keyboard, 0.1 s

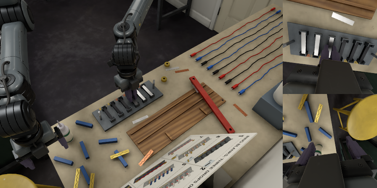R -280 607 236, 0 100 0, -80 0 -60, 94. L -40 675 497, 8 99 -12, -80 -1 -60, 11. Base. Camera 710, 0 80 60, 100 0 0

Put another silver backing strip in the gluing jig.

L> x11
